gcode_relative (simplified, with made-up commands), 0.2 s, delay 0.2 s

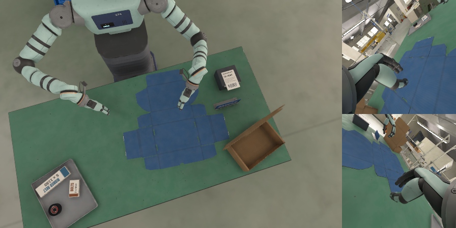R 522 -145 142, 10 20 -97, 65 73 22, 25, tips 13 23 103, 18 58 105, 4 62 105. L 575 259 157, 16 -17 -97, -80 56 -23, 25, tips 13 -23 103, 18 -58 105, 4 -62 105. Base. Camera 891 132 1259, -24 5 -97, 21 98 0

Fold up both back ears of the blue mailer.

T1 G91 G1 X17.0 Y40.7 Z-6.6 A1.2 B-1.5 C7.7 S28.9
T2 G91 G1 X5.4 Y41.9 Z-10.5 A-1.2 B-1.5 C-5.1 S29.8
